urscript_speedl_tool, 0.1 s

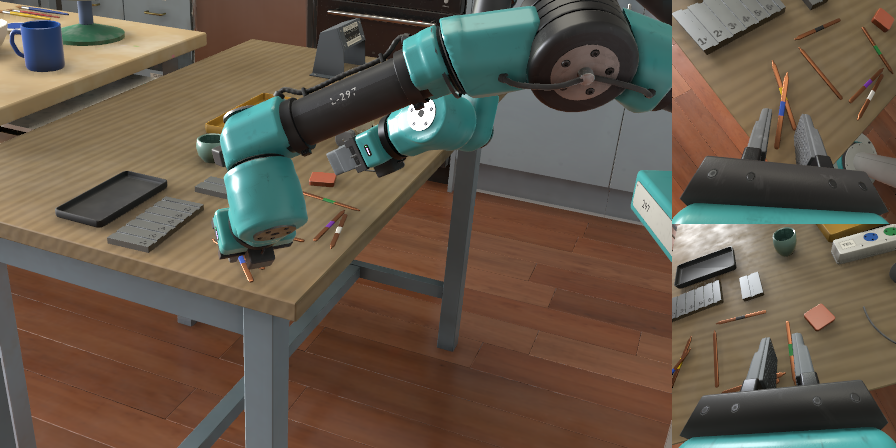R 29 487 1215, -70 54 46, 55 0 83, 22. L -104 523 984, -20 67 71, 94 -6 33, 31. Camera 1370, 2 44 90, 100 -4 0

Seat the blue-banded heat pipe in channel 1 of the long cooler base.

speedl(in_tool([0.000, 0.000, 0.000, 0.00, 0.00, 0.00]), a=5) # right
rq_move(195) # right
speedl(in_tool([-0.017, -0.004, 0.014, 0.03, 0.00, -0.03]), a=5) # left
rq_move(208) # left
